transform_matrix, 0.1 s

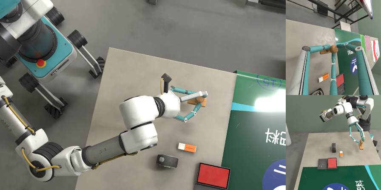R 719 249 130, 30 67 -68, 93 -4 37, 26, tips 0 -18 199, 17 10 199, -18 11 199. Camera 729 -24 1292, -12 13 -98, 69 72 1
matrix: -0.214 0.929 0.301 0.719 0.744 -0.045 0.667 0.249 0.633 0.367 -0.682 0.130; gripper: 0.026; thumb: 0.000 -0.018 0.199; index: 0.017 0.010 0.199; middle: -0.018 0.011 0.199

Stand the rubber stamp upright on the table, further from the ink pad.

matrix: -0.215 0.929 0.300 0.717 0.742 -0.044 0.668 0.250 0.635 0.366 -0.681 0.087; gripper: 0.011; thumb: 0.000 -0.010 0.197; index: 0.005 0.004 0.196; middle: -0.005 0.005 0.195
